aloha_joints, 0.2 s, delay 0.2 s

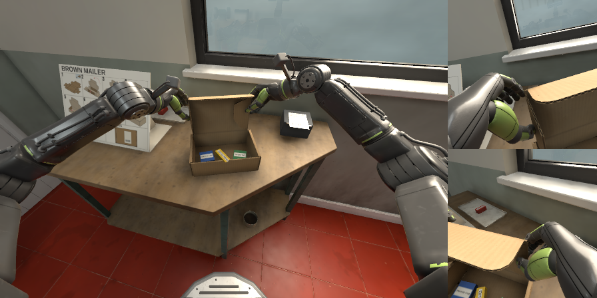R joints 78 35 -58 80 83 -60 44, 618 -83 170, -7 63 -77, 99 14 3, 0, tips 13 43 122, 22 57 125, 5 57 124, -13 54 122, -28 55 109. L joints 78 46 -64 108 43 -62 78, 600 128 178, 38 -43 -82, -93 -16 -35, 54, tips 13 -13 124, 21 -82 125, 4 -82 125, -13 -83 122, -27 -85 109. Torso joints 267. Base. Head 0 44. Camera 105 1 460, 72 0 -69, 0 -100 0
[1.359, 0.809, -1.121, 1.885, 0.748, -1.076, 1.362, 0.56, 0.013, -0.013, 0.124, 0.021, -0.082, 0.125, 0.004, -0.082, 0.125, -0.013, -0.083, 0.122, -0.027, -0.085, 0.109, 1.366, 0.619, -1.010, 1.403, 1.446, -1.048, 0.759, 0.00, 0.013, 0.043, 0.122, 0.022, 0.057, 0.125, 0.005, 0.057, 0.124, -0.013, 0.054, 0.122, -0.028, 0.055, 0.109, 0.267, 0.000, 0.000, 0.000, 0.000, 0.760]

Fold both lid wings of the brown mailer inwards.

[1.350, 0.814, -1.093, 1.690, 1.223, -0.865, 0.966, 0.41, 0.016, -0.028, 0.122, 0.021, -0.074, 0.124, 0.004, -0.078, 0.124, -0.013, -0.077, 0.122, -0.027, -0.079, 0.109, 1.365, 0.617, -1.012, 1.402, 1.447, -1.048, 0.757, 0.00, 0.017, 0.072, 0.105, 0.020, 0.037, 0.116, 0.005, 0.045, 0.117, -0.013, 0.054, 0.121, -0.028, 0.055, 0.109, 0.267, 0.000, 0.000, 0.000, 0.000, 0.760]
